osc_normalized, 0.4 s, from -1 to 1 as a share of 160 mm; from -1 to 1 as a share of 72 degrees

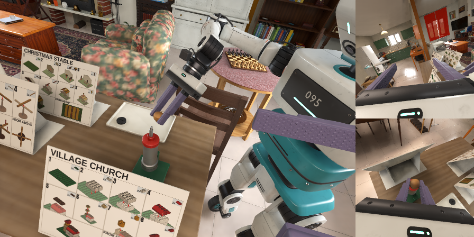R 527 -130 322, 59 27 -76, 42 -91 0, 31. L 494 239 608, 88 -47 -7, -47 -86 -19, 128. Base. Camera 609 307 727, -24 -70 -67, -97 21 13

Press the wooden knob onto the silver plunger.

[0.126, 0.059, -0.065, 0.000, 0.000, 0.000, 1.00, 0.000, 0.000, 0.000, 0.000, 0.000, 0.000, -1.00, 0.000, 0.000, 0.000]
